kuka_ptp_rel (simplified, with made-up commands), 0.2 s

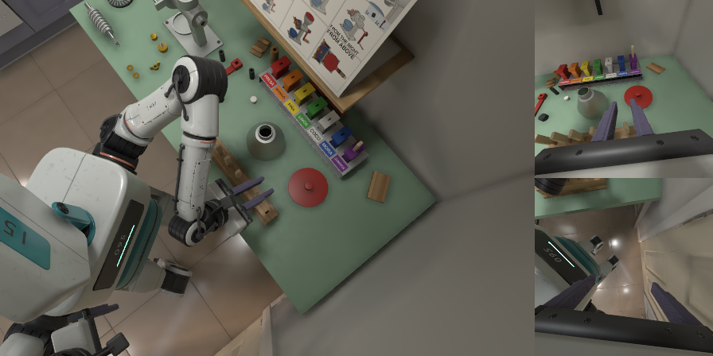R joints -11 141 64 108 154 -103 22, 250 -170 328, 0 0 -100, 64 -77 0, 128. L joints 139 22 -121 129 94 -101 146, 405 245 164, 44 64 -63, 83 -56 0, 30. Torso joints 292. Camera 472 70 1063, -7 22 -97, 95 31 0

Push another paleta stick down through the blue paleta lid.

R: PTP_REL {A1 -0.02, A2 0.06, A3 0.01, A4 -0.06, A5 0.01, A6 -0.01, A7 -0.01}
L: PTP_REL {A1 0.85, A2 -2.22, A3 -0.17, A4 0.67, A5 2.11, A6 1.41, A7 2.19}
